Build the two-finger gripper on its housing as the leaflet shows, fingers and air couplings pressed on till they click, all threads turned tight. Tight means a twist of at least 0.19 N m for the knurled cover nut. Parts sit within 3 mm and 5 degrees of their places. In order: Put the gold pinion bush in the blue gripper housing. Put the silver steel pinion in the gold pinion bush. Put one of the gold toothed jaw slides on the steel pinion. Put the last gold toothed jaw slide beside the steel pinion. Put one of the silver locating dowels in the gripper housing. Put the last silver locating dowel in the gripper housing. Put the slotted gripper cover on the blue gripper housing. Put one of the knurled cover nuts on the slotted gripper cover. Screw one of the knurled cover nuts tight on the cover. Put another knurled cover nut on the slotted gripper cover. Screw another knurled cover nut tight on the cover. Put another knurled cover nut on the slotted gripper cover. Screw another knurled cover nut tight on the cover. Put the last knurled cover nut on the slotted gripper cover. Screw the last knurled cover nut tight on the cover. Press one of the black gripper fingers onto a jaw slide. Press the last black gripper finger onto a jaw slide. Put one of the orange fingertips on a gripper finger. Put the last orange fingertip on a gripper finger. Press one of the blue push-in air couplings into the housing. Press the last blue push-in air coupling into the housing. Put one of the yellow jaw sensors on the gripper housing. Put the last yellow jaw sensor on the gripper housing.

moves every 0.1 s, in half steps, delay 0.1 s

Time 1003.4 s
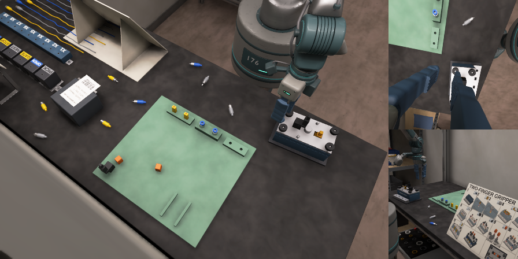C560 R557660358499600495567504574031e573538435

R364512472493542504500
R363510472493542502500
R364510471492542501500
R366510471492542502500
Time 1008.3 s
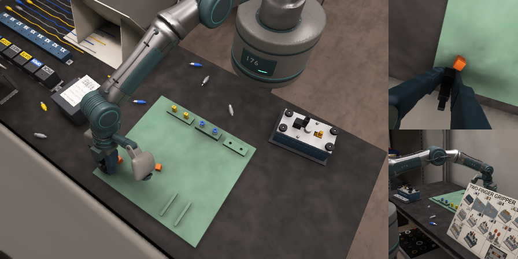C560 R432698331485596476586500448021e508607407

hold
hold
hold
R504478502
R508456502500502500500
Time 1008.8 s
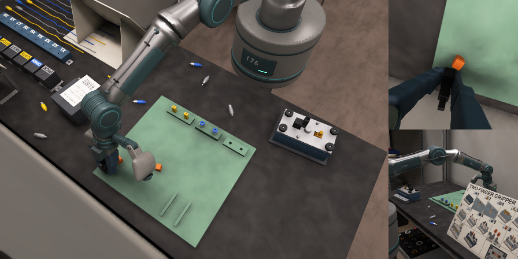C560 R432698330485596476586500448021e509606407

R532436502502510499500
R562434502503518498500
R595438500502526496500
R618446501502528496500
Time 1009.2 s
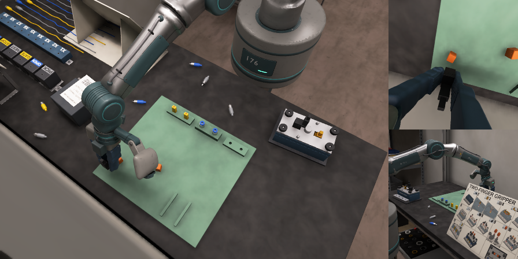C560 R438688330484596478582500443021e513595408

R631454502503530495500
R633458500505530496500
R633460502504530496500
R632460501504530496500
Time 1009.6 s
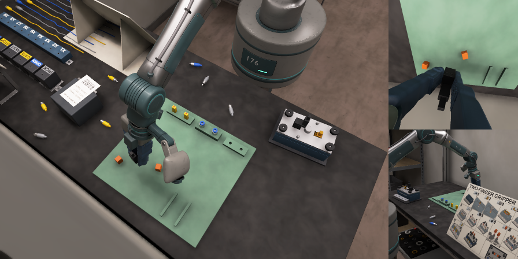C560 R462679330482597482568499427021e528574409

R632460500502530494500
R632460500502530497500
R630460501502530497500
R631460502502530497500
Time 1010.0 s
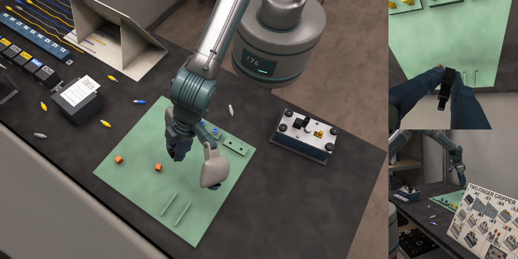C560 R489671330481597487551499414021e543562410

R631462504502530496500
R631462505503530499500
R632460507503530499500
R631458511503530499500
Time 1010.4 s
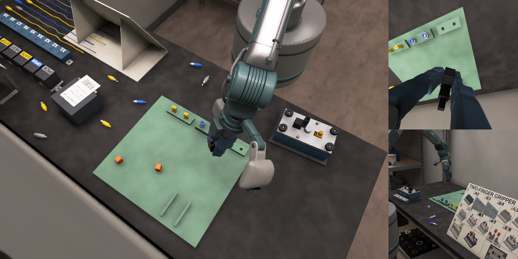C560 R516663330480598492531499405021e558554413

R628460515502530499500
R628460521502530500500
R628460524502530500500
R628460529500530500500
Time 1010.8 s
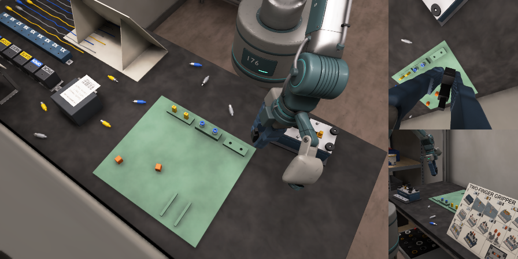C560 R542656332478598498510500401021e571548417

R624462538500532500500
R622464545502532502500
R622478552502530502500
R618500554502530502500
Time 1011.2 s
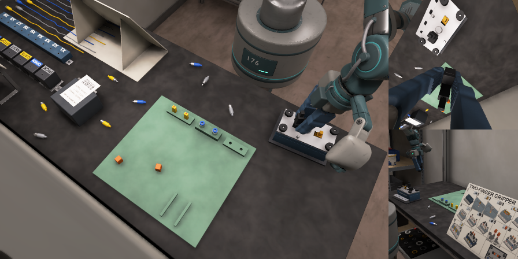C560 R568648339477597502488499401021e582543423

R600542549500530502500
R579580539500530502500
R549606525502528501500
R524604515501524502500
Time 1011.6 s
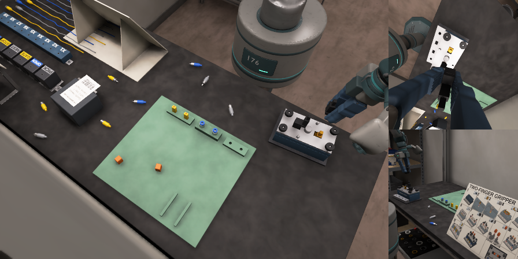C560 R589656348475597507467498406021e590544423

R507586508501516502500
R503560505498510501500
R500530504
hold
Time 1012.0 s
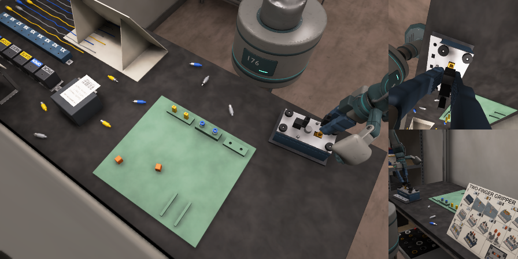C560 R592674350475596511455499411021e594551414

R499498503
hold
hold
hold
R497498504
